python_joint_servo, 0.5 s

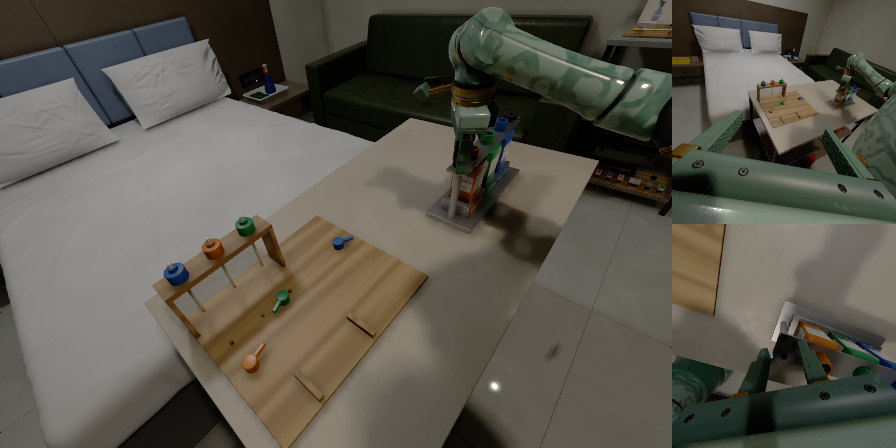R joints -35 29 68 107 101 -138 -153, 79 -622 166, 0 -1 -100, -29 -96 1, 39. L joints 38 51 -25 125 -93 69 -54, 395 108 425, 14 -93 -35, -99 -13 -6, 110. Torso joints 433. Base. Camera 350 -117 509, -1 -74 -67, -99 12 -12
right.servo_j([-0.613, 0.503, 1.188, 1.862, 1.764, -2.410, -2.675])
right.gripper.move(0.039)
left.servo_j([0.669, 0.890, -0.430, 2.181, -1.626, 1.210, -0.942])
left.gripper.move(0.110)
torso.move(0.433)
base.move(0.000, 0.000, 0.000)

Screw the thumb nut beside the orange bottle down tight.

right.servo_j([-0.617, 0.501, 1.187, 1.866, 1.763, -2.406, -2.649])
right.gripper.move(0.000)
